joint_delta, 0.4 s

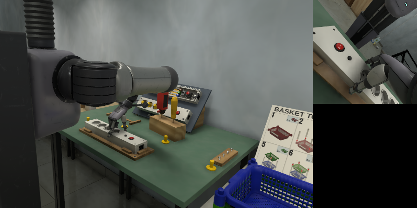R joints 89 16 72 78 -52 -84 -113, 410 27 50, 0 0 -100, -97 23 0, 53, tips 12 -6 105, 12 85 105, 5 36 60, -9 33 53. Torso joints 761. Base. Camera -343 -532 433, 86 43 -26, 46 -89 5

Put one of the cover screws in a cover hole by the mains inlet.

R545585506567532518568485t500512500i500488500m500501502r500500502 B500500500
